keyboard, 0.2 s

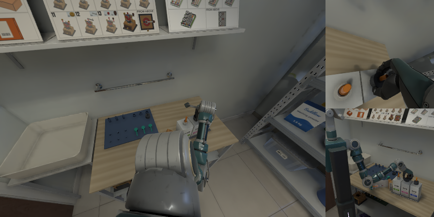R 244 596 507, -1 100 0, 30 1 95, 37, tips 15 19 124, 24 71 125, 7 71 126, -9 41 58, -21 40 53. Base. Head -84 45. Camera 780, 0 71 71, 100 0 0

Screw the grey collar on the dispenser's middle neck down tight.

> d1 k1 e23 x14 ring -1 1 0 little 0 1 -1
